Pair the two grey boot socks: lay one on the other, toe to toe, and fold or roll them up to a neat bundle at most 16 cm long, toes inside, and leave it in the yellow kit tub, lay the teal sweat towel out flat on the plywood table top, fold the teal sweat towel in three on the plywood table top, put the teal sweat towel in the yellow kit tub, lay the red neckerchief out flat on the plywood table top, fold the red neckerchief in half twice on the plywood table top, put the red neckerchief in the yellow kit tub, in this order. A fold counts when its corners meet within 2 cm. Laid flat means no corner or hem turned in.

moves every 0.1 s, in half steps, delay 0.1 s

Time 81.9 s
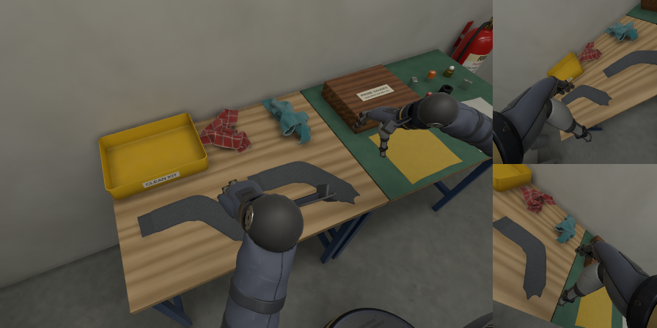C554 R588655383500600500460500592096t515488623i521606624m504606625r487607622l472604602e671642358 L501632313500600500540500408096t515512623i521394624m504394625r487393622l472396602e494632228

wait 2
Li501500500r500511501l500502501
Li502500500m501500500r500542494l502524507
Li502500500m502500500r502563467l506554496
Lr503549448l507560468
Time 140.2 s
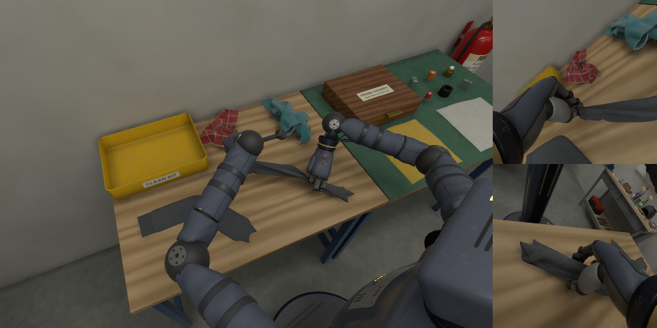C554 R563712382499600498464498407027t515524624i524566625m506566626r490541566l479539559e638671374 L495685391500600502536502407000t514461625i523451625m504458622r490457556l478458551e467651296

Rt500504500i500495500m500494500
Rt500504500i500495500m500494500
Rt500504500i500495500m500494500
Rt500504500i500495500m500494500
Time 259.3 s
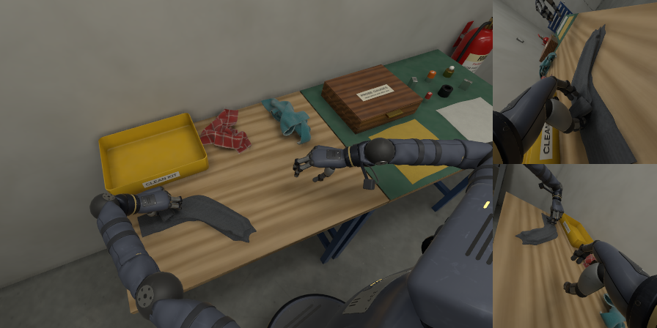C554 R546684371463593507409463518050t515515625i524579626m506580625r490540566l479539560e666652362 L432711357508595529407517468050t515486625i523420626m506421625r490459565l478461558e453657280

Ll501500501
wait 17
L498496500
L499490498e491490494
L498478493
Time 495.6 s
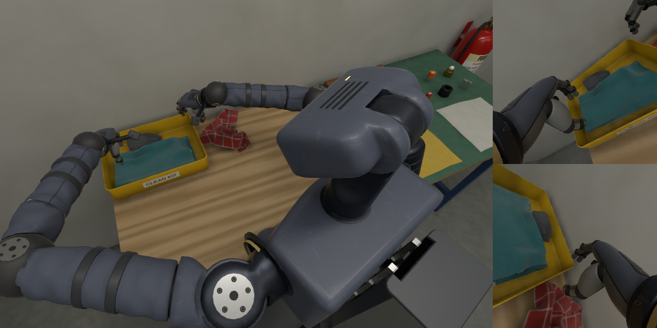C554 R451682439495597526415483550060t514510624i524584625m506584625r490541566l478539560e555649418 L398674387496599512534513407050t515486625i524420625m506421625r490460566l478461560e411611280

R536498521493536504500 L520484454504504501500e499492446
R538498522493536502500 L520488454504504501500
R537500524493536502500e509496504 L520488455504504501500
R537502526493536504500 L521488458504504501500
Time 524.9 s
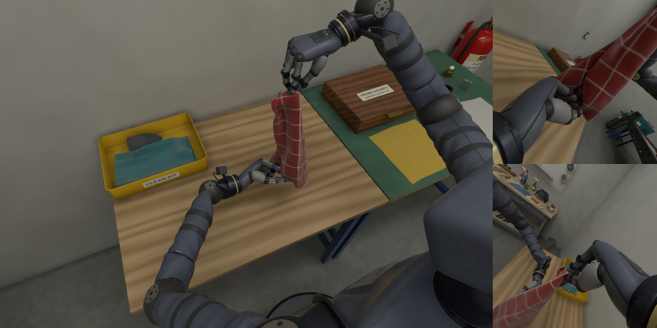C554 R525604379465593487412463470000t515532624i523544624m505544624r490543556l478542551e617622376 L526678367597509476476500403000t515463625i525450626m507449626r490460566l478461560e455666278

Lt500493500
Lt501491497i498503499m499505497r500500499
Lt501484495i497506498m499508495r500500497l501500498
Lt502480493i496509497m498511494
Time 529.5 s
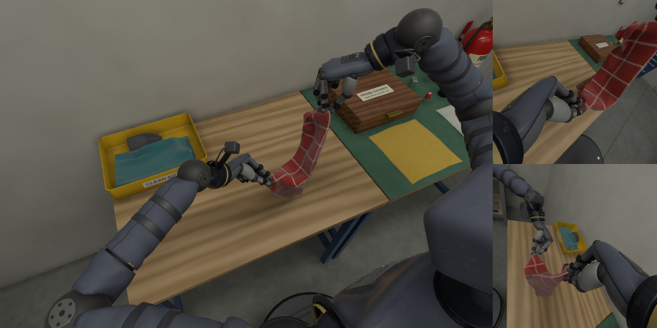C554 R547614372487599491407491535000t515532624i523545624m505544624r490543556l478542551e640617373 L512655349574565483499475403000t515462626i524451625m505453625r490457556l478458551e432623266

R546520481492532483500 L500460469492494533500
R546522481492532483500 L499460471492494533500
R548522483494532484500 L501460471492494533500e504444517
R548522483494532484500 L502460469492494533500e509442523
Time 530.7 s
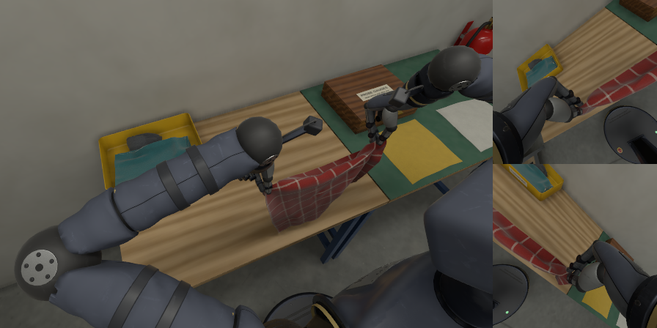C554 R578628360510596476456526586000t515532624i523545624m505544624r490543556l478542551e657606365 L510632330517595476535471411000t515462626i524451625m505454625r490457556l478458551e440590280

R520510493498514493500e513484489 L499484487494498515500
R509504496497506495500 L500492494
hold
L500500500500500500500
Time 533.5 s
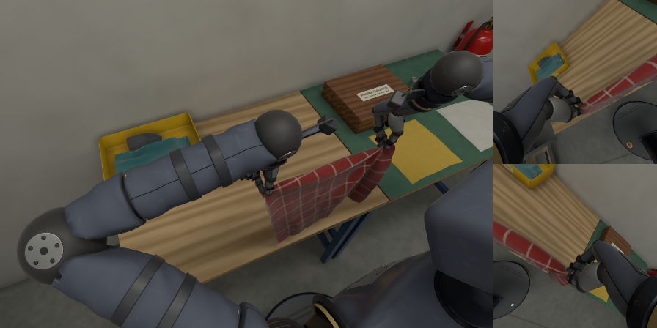C554 R581629359512596473462529588000t515532624i523545624m505544624r490543556l478542551e659604363 L509629328511596474538471412000t515462626i524451625m505454625r490457556l478458551e442586282

hold
hold
hold
hold
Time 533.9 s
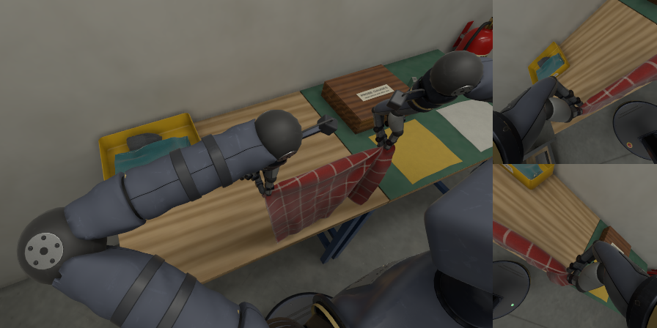C554 R581629359512596473462529588000t515532624i523545624m505544624r490543556l478542551e659604363 L509629328511596474538471412000t515462626i524451625m505454625r490457556l478458551e442586282

hold
hold
hold
hold
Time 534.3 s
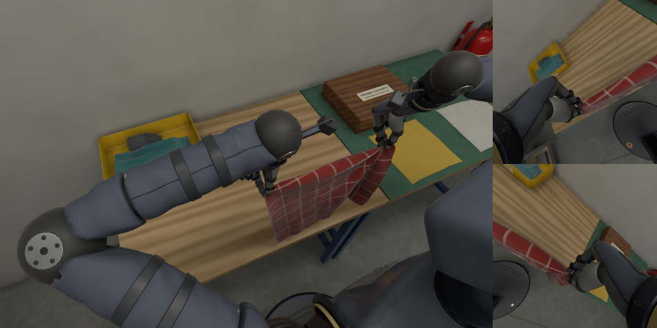C554 R581629359512596473462529588000t515532624i523545624m505544624r490543556l478542551e659604363 L509629328511596474538471412000t515462626i524451625m505454625r490457556l478458551e442586282

hold
hold
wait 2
R500506502 L500500502500500498500
R497512505498500500500 L497500505499500496500
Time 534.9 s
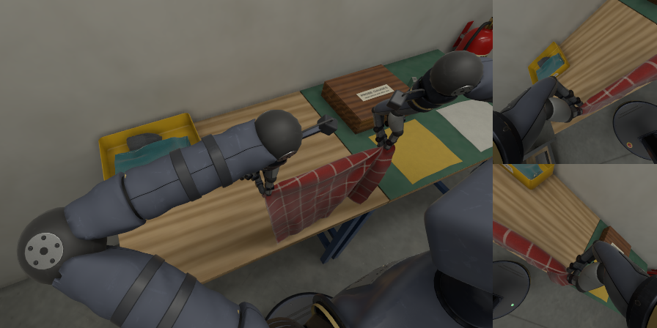C554 R581629359512596473462529588000t515532624i523545624m505544624r490543556l478542551e659604363 L509629328511596474538471412000t515462626i524451625m505454625r490457556l478458551e442586281

R496522509496500499500 L496502509498500491500
R493528513495500497500 L493502513499500487500
R492534515495500497500 L492502515500500485500
R492534515494500499500 L492502515500500485500
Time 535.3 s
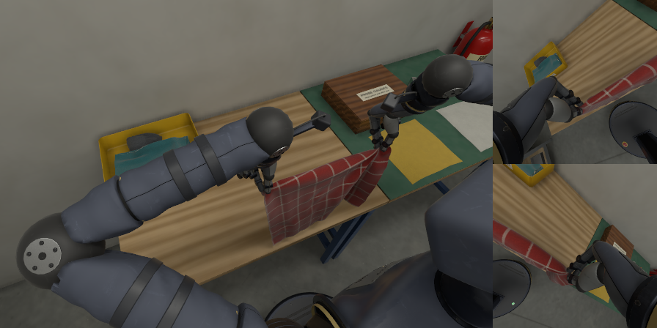C554 R580634361513595470463533587000t515532624i523545624m505544624r490543556l478542551e659607364 L508630330518595473535468412000t515462626i524451625m505454625r490457556l478458551e440590280

R494534515494500499500 L492502515500500485500
R494532515494500499500 L492500515500500485500
R495524511 L495500511501502490500
R497516505499500498500 L496502507500500494500
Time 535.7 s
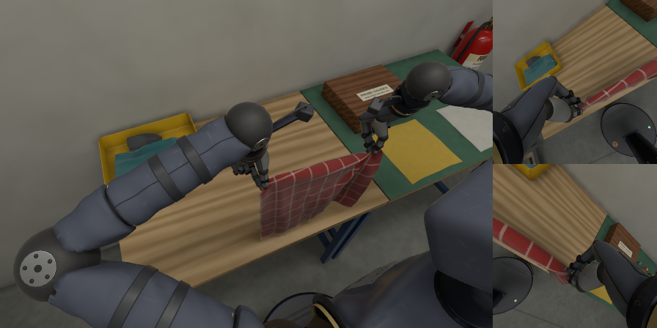C554 R578642364514593466463537585000t515532624i523545624m505544624r490543556l478542551e658611365 L507630334528592472532464412000t515462626i524451625m505454625r490457556l478458551e438593277

R500508502
R500502500
hold
hold
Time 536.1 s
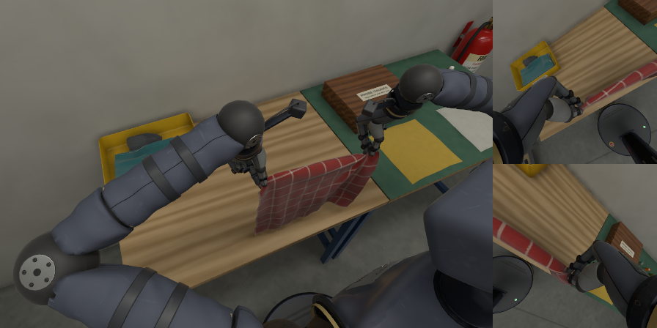C554 R578643364515593466463537585000t515532624i523545624m505544624r490543556l478542551e658611365 L507630334529591472531463412000t515462626i524451625m505454625r490457556l478458551e437594277

hold
hold
hold
hold
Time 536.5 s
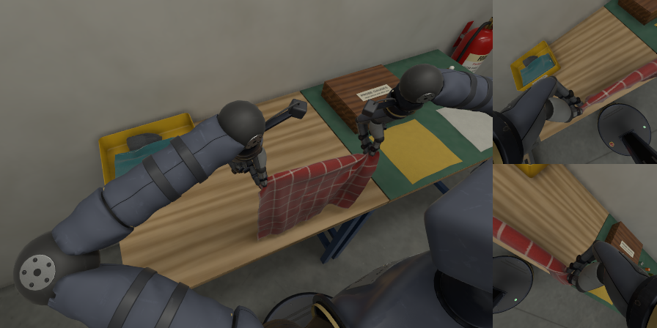C554 R578643364515593466463537585000t515532624i523545624m505544624r490543556l478542551e658611365 L507630334529591472531463412000t515462626i524451625m505454625r490457556l478458551e437594277

hold
hold
hold
hold
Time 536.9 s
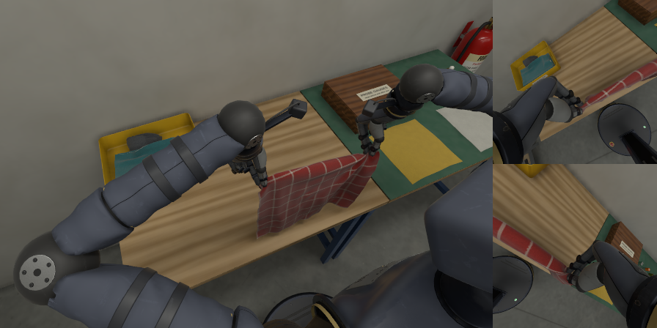C554 R578643364515593466463537585000t515532624i523545624m505544624r490543556l478542551e658611365 L507630334529591472531463412000t515462626i524451625m505454625r490457556l478458551e437594277

hold
hold
hold
hold
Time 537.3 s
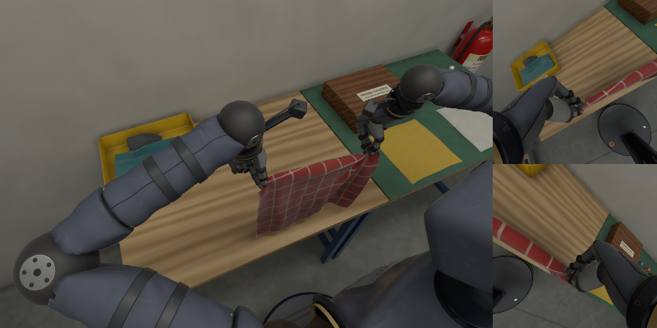C554 R578643364515593466463537585000t515532624i523545624m505544624r490543556l478542551e658611365 L507630334529591472531463412000t515462626i524451625m505454625r490457556l478458551e437594277

hold
hold
hold
R503506505 L505504505501500502500
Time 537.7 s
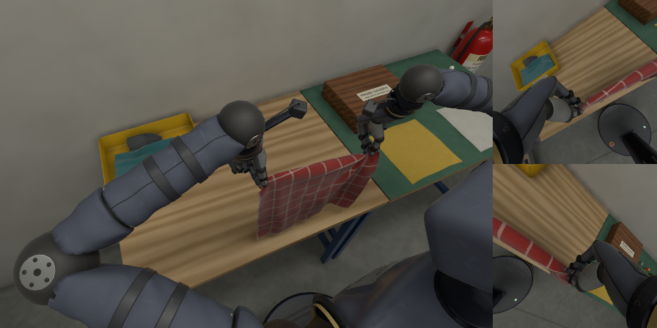C554 R578643364515593466463537585000t515532624i523545624m505544624r490543556l478542551e658611365 L507630334529591472531463412000t515462626i524451625m505454625r490457556l478458551e437594277

R507512512 L509508513502500507500
R515522522 L516516525504500516500
R519532530 L520522534505500520500
R520540536 L523530541507498522500
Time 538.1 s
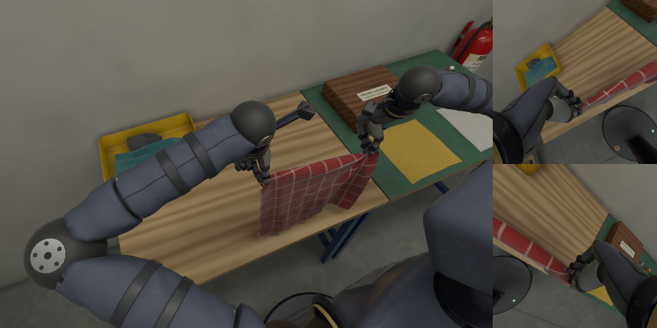C554 R580647369515593466463538585000t515532624i523545624m505544624r490543556l478542551e661613363 L509634339520595474534469411000t515462626i524451625m505454625r490457556l478458551e441592285

R515542539503500503500 L517536546511498521500
R503546544509500504500 L501546554514498518500
R492548549515500506500 L487556561517500515500e513518528
R480552555519500507500 L475564566518500511500e504526517
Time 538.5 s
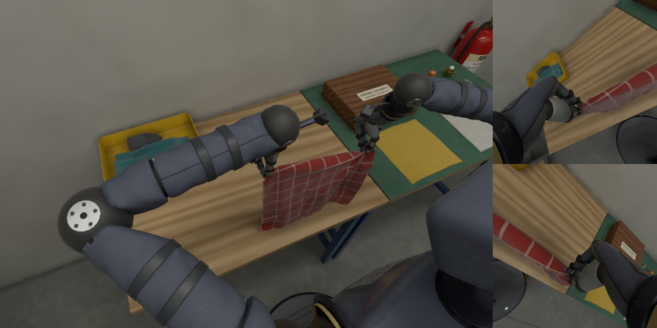C554 R582657378513595471462532587000t515532624i523545624m505544624r490543556l478542551e664618361 L510643351507598483539482410000t515462626i524451625m505454625r490457556l478458551e446593294

R475554558522502510500 L470566571518500509500e500534515
R475556558524500510500e498518500 L469568573517500506500e500540515
R476556556526500511500 L469570573515500506500e502544517
R476556556526500511500 L469570573515500506500e504544517
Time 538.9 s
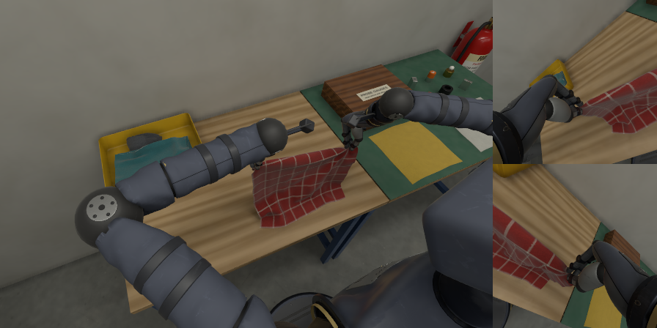C554 R576669391506599487461515591000t515532624i523545624m505544624r490543556l478542551e663622361 L503658367502600494539494408000t515462626i524451625m505454625r490457556l478458551e447601298

R476556554526500513500 L468572570514500503500e508544518
R476556554522500510500 L468572570512500503500e510544519
R476554554515500508500 L470570569510500502500e515540522
R475554551509500504500 L471572565
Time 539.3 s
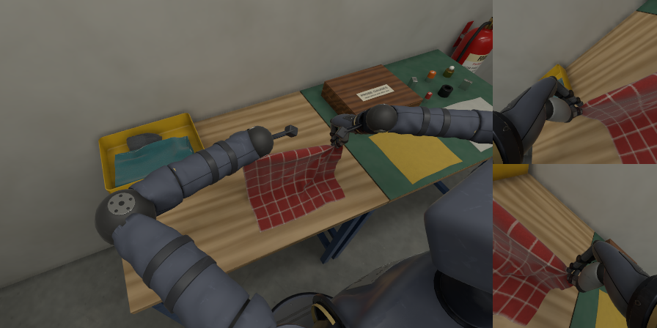C554 R571681404500600501460499592000t515532624i523545624m505544624r490543556l478542551e660628362 L497673382499600502539502408000t515462626i524451625m505454625r490457556l478458551e450610302

R477552552 L472572563
R477548550 L472570561
R479548548 L475570560
R480544545 L476566556
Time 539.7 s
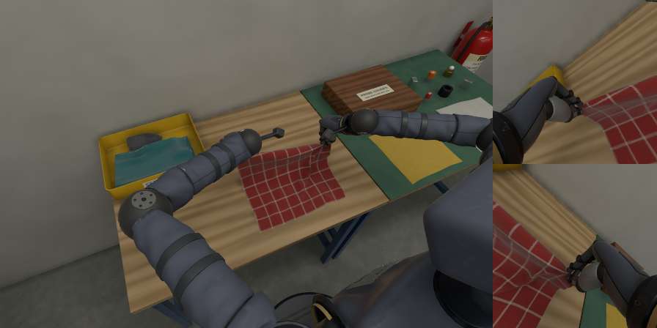C554 R566692415499600503460497592000t515532624i523545624m505544624r490543556l478542551e653633365 L491688395499600502539503408000t515462626i524451625m505454625r490457556l478458551e455619308

R481542543 L477560552e529534522
R482538539 L478556546e531530522
R485536535 L481552543
R489536528 L485548535
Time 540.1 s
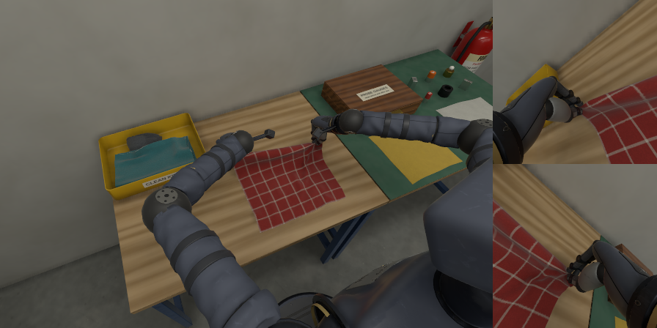C554 R562701423499600503460497592000t515532624i523545624m505544624r490543556l478542551e646637367 L487701405499600502539503408000t515462626i524451625m505454625r490457556l478458551e462627313

R491538520 L489544526
R495540513 L492542516
R499540506 L494536509
R500538498 L497534503
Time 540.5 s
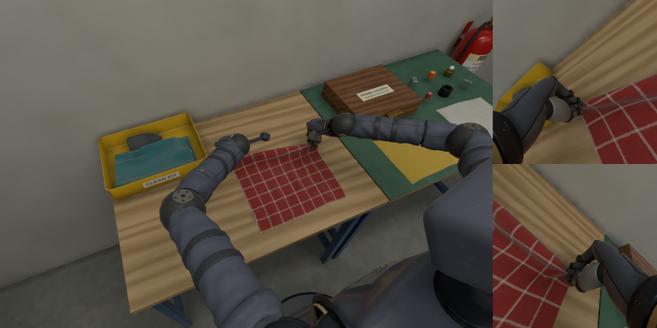C554 R561710426499600503460497592000t515532624i523545624m505544624r490543556l478542551e642642367 L485710410499600503539503408000t515462626i524451625m505454625r490457556l478458551e467633315

R501534496e494510499 L500530500
R501528496 L500524500
R500518498 L500516500
hold
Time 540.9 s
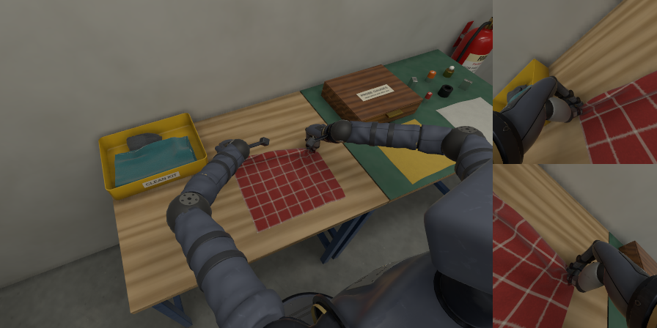C554 R561715426499600503460496592000t515533624i523545624m505544624r490543556l478542551e641644367 L485715410499600503539503408000t515462626i524451626m505454625r490457556l478458551e469636315

hold
hold
R502496499504500501500 L500494500503500503500
R503486497507500504500 L500484498509500504500
R503470497515502506500 L501470496515500506500e476480490
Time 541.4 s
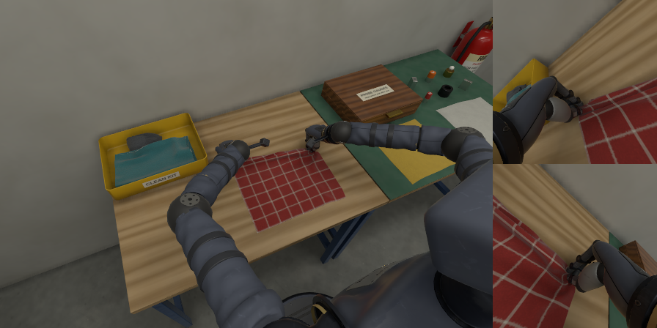C554 R561714425498600505460494592000t515533624i523545624m505544624r490543556l478542551e642644367 L485714410498600505539505408000t515462625i524450626m505454625r490457556l478458551e467636315

R503456495520502509500 L501458494520500509500
R502452490524500510500 L502454490524500510500
R505456489524500510500 L505462489524500510500
R506478483526500511500 L506482483524500510500
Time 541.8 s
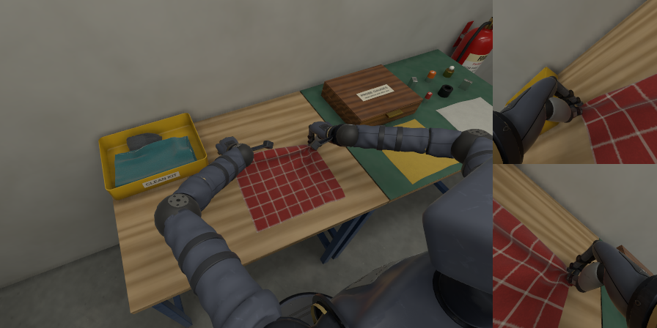C554 R562706425492598520462478590000t515532624i523545624m505544624r490543556l478542551e649644364 L485705409491598520538522410000t516462625i524450626m505454625r490457556l478458551e461633311

R509502480526500511500 L510504478526500511500
R511522474524500510500 L511522474524500510500
R512528470522500510500 L514530470523500508500e498536483
R515532467518498509500 L515532467519500507500
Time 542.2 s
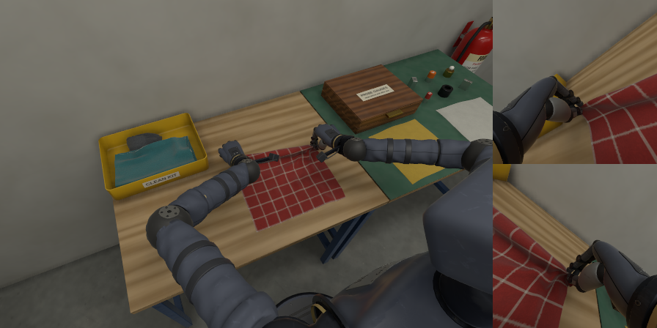C554 R563706421484591538464459584000t515532624i523545624m505544624r490543556l478542551e654650357 L487706405484591537536541416000t516462625i524450626m505454625r490457556l478458551e459639307

R515530467513498505500 L515530467513500505500
R512528468509500504500 L512528468507500504500
R511524472e509510488 L511524474506500501500
R507518479502500500500 L509518480504500501500
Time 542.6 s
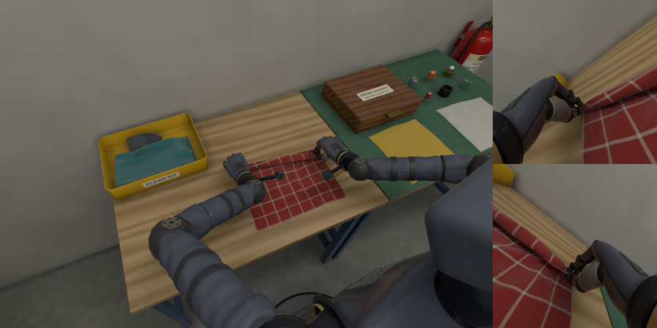C554 R566712414480587545466450580000t515533624i523545624m505544624r490543556l478542551e658654352 L490712398481587545534549420000t516462625i524450626m505454625r490457556l478458551e459645303

R505510489 L503512486
R503506495 L501506494
hold
hold
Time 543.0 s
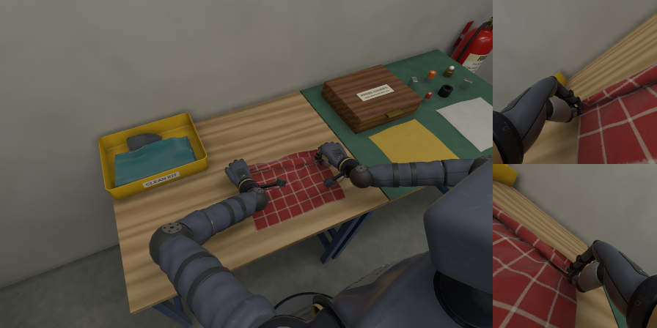C554 R567714412480587546466450580000t515533624i523545624m505544624r490543556l478542551e658655352 L491714396480586547534551421000t516462625i524450626m505454625r490457556l478458551e459647303

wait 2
R499500506 L499500506498500500500
R495500513498500500500 L495500511
R490500522496500499500 L490500522496500499500
R486500530495500497500 L486500531495500497500e508486517
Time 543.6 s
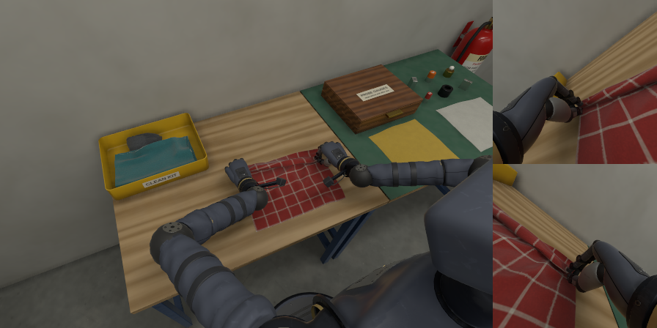C554 R567714413481587545466451580000t515533624i523545624m505544624r490543556l478542551e657655353 L490714397480587545534549420000t516462625i524450626m505454625r490457556l478458551e459646304

R485500535491500496500 L485500535491500496500
R484500537487500495500 L484500537485500494500
R484502537480500491500 L484502537479500493500
R485502535476500490500 L485502535476500490500
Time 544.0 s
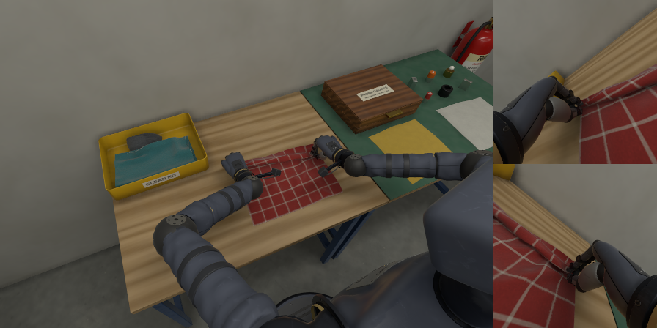C554 R563714421484591538464459584000t515533624i523545624m505544624r490543556l478542551e651652358 L487714405484591537536541416000t516462625i524450626m505454625r490457556l478458551e462642308

R488502532472500489500 L486502531472500489500
R489504526470500488500 L489502526472500487500
R491504520470500486500e463464532 L491502520472500487500
R493504513474500487500e466468527 L492504515474500489500
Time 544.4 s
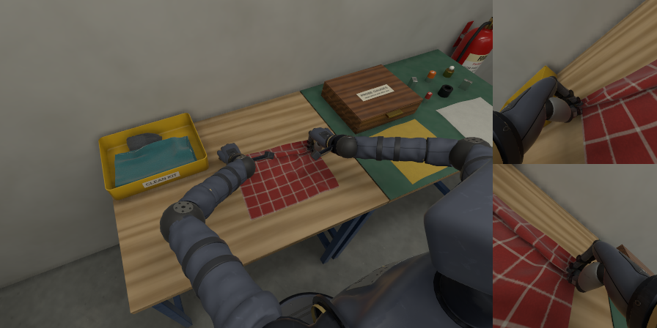C554 R561715426492598518461480590000t515533624i523545624m505544624r490543556l478542551e644646365 L485715410492598519538520410000t516462625i524450626m505454625r490457556l478458551e466637314

R496504509480500491500e475478518 L496504509479500493500
R499504506485500494500e482488512 L499502506487500495500
R499502504 L499502504493500496500
hold
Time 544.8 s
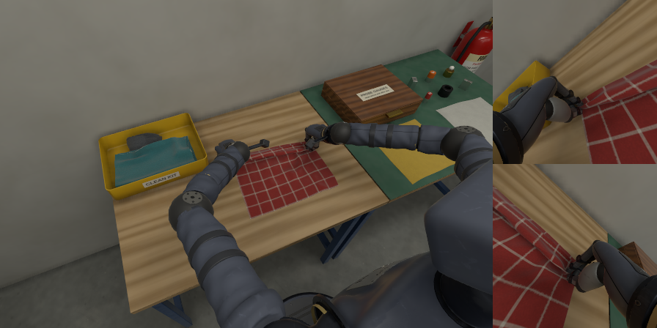C554 R561715427498600505460495592000t515533624i523545624m505544624r490543556l478542551e640643368 L484715411497600506539506408000t516462625i524450626m505454625r490457556l478458551e470636316

hold
hold
R500500500505500503500 L500500500505500503500
R500496500511500505500 L500496500511500505500e491494496
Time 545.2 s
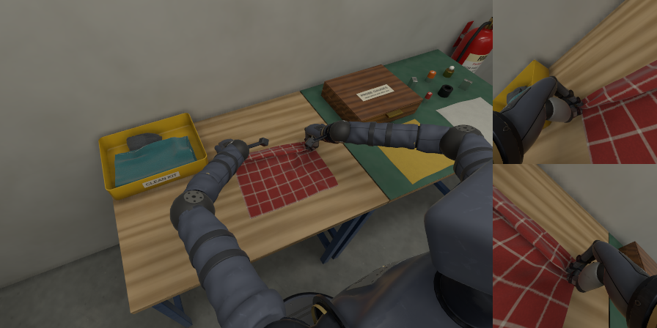C554 R560715427498600505460494592000t515533624i523545624m505544624r490543556l478542551e640643368 L484715412498600505539506408000t516462625i524450626m505454625r490457556l478458551e470636316

R500490502518500509500 L498492500518500509500
R497486503526500511500 L497488503526500511500
R495488511528500511500 L495490513528500511500
R491490520526500511500 L492494523527500509500
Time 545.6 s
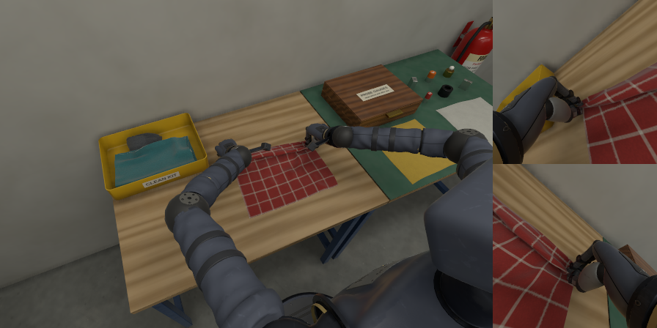C554 R560713429492598520461478590000t515533624i523545624m505544624r490543556l478542551e644646365 L483713413491598520538522410000t516462625i524450626m505454625r490457556l478458551e467637314

R488496530520500509500 L488498530519500507500
R485502535513500505500 L485502535511500505500
R484504539504500501500 L484502539e532504519
R482504539494500499500 L484504537496500499500
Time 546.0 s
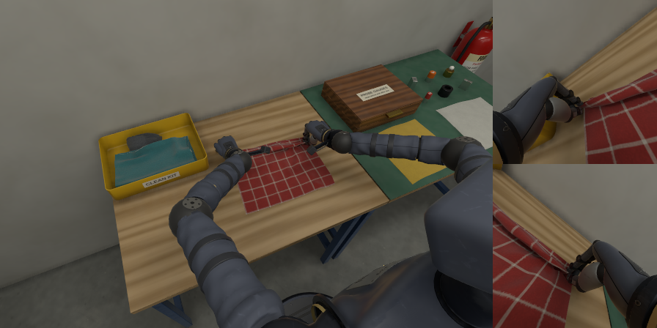C554 R557713436487594532463465586000t515533624i523545624m505544624r490543556l478542551e640650365 L480713420487594531537534413000t516462625i524450626m505454625r490457556l478458551e472640316

R485502535489500495500e461478523 L485502535489500495500
R488502530485500494500e459472525 L486504530485498494500
R491504520485500494500 L491502520485500494500
R495502511487502495500 L497502512487500495500
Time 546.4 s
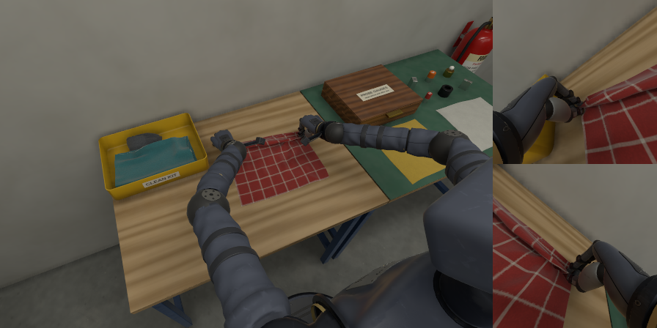C554 R554714443490597523462474589000t515533624i523545624m505544624r490543556l478542551e632645369 L477714426490597523538526411000t516462625i524450626m505454625r490457556l478458551e482640321

R499500504
hold
hold
hold
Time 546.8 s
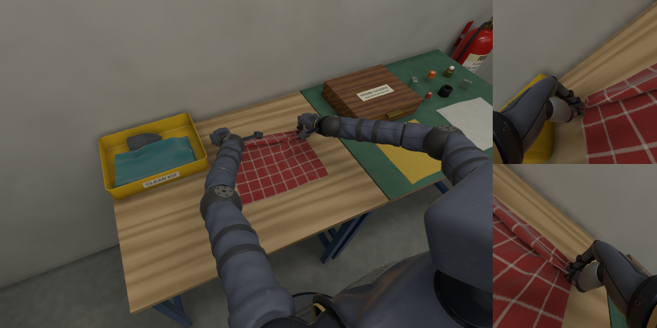C554 R554714443492598519462479590000t515533624i523545624m505544624r490543556l478542551e630644370 L477714427491598519538521410000t516462625i524450626m505454625r490457556l478458551e484640322

hold
R500500498 L500500498 B501500500
R501500494 L501500494 B503500500
R502500490 L502500490 B505500500
